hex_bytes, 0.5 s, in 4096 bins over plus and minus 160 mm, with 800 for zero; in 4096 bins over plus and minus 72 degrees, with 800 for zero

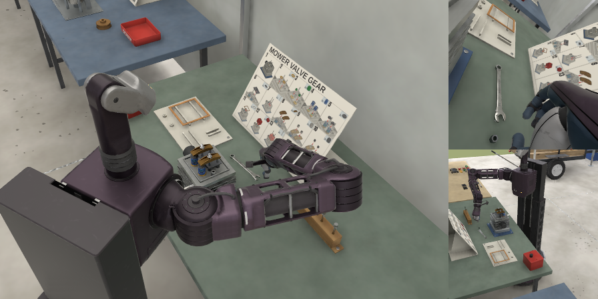R 132 1006 927, -1 100 1, -8 -1 100, 12, tips 14 22 90, 14 56 92, 5 37 62, -8 34 55, -17 33 50. Base. Camera 1080, 1 70 71, 100 -1 0

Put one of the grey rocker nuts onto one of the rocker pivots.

77C8018FE8067FD84BD9A800800800800800800800800800800800800800800800800800800
